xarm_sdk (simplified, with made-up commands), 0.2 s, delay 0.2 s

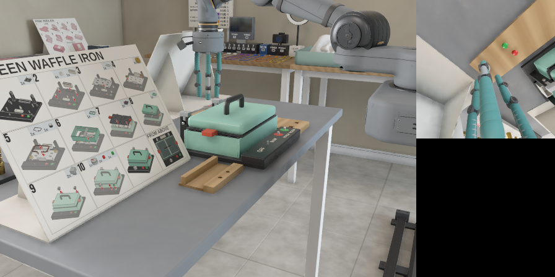R 696 -168 76, 0 0 -100, -100 0 0, 50. Base. Camera 43 1014 355, 46 -83 -31, -88 -48 0
arm.set_servo_cartesian([695.7, -167.9, 76.1, 179.7, 0.2, -90.0])
arm.set_gripper_position(329)
base.move(0.0, 0.0, 0.0)

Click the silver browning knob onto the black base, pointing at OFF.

arm.set_servo_cartesian([696.0, -167.5, 69.8, 179.9, 0.2, -90.4])
base.move(0.0, -0.2, 0.0)
